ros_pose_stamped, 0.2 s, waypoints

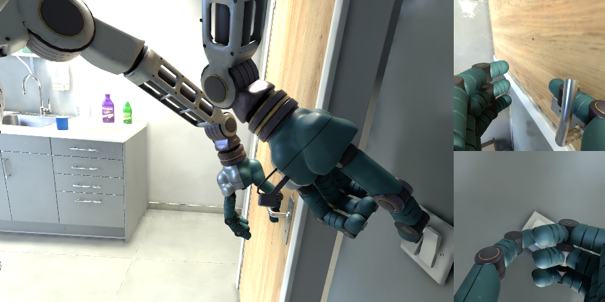R 161 -738 1224, -35 -78 -52, 83 0 -56, 0, tips 0 0 232, 37 18 173, 0 18 173, -37 18 173. L 593 -617 952, 1 -44 -90, 1 -90 44, 72, tips 0 52 232, 37 -49 235, 0 -49 235, -37 -49 235. Camera -165 -450 1415, 96 -5 -29, -3 -100 9
right_pose: {position: {x: 0.1606, y: -0.7377, z: 1.2238}, orientation: {x: 0.523, y: 0.698, z: -0.478, w: 0.105}}
right_gripper: {position: 0.0000}
right_thumb: {thumb_x: 0.0000, thumb_y: -0.0003, thumb_z: 0.2321}
right_index: {index_x: 0.0368, index_y: 0.0177, index_z: 0.1731}
right_middle: {middle_x: 0.0000, middle_y: 0.0183, middle_z: 0.1729}
right_ring: {ring_x: -0.0368, ring_y: 0.0177, ring_z: 0.1731}
left_pose: {position: {x: 0.5933, y: -0.6175, z: 0.9525}, orientation: {x: 0.974, y: 0.004, z: 0.006, w: 0.226}}
left_gripper: {position: 0.0723}
left_thumb: {thumb_x: 0.0000, thumb_y: 0.0517, thumb_z: 0.2315}
left_index: {index_x: 0.0368, index_y: -0.0489, index_z: 0.2346}
left_middle: {middle_x: 0.0000, middle_y: -0.0489, middle_z: 0.2346}
left_ring: {ring_x: -0.0368, ring_y: -0.0489, ring_z: 0.2346}

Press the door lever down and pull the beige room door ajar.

right_pose: {position: {x: 0.1602, y: -0.7539, z: 1.2175}, orientation: {x: 0.520, y: 0.699, z: -0.479, w: 0.108}}
right_thumb: {thumb_x: 0.0000, thumb_y: -0.0009, thumb_z: 0.2323}
right_index: {index_x: 0.0369, index_y: 0.0180, index_z: 0.1728}
right_middle: {middle_x: 0.0000, middle_y: 0.0190, middle_z: 0.1736}
right_ring: {ring_x: -0.0369, ring_y: 0.0180, ring_z: 0.1728}
left_pose: {position: {x: 0.5930, y: -0.6173, z: 0.9529}, orientation: {x: 0.974, y: 0.004, z: 0.004, w: 0.226}}
left_thumb: {thumb_x: 0.0000, thumb_y: 0.0516, thumb_z: 0.2316}
left_index: {index_x: 0.0369, index_y: -0.0483, index_z: 0.2346}
left_middle: {middle_x: 0.0000, middle_y: -0.0483, middle_z: 0.2346}
left_ring: {ring_x: -0.0369, ring_y: -0.0483, ring_z: 0.2346}
